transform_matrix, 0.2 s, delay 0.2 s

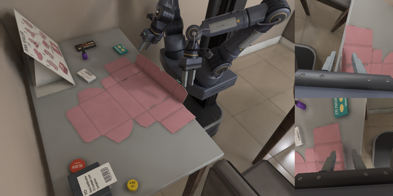R 341 -79 106, 36 -30 -88, -93 -12 -34, 40. L 301 261 104, 28 38 -88, 93 11 34, 40. Base. Camera 832 794 800, -34 -58 -74, -86 50 1
right matrix: 0.000 -0.932 0.362 0.341 -0.947 -0.116 -0.298 -0.079 0.320 -0.343 -0.883 0.106; gripper: 0.040
left matrix: -0.227 0.933 0.279 0.301 0.919 0.110 0.379 0.261 0.323 0.342 -0.883 0.104; gripper: 0.040
base: 0.000 0.000 0.000

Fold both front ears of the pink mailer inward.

right matrix: -0.005 -0.897 0.441 0.357 -0.951 -0.132 -0.279 -0.081 0.309 -0.421 -0.853 0.067; gripper: 0.000
left matrix: -0.276 0.899 0.341 0.308 0.909 0.129 0.396 0.260 0.312 0.420 -0.852 0.066; gripper: 0.000
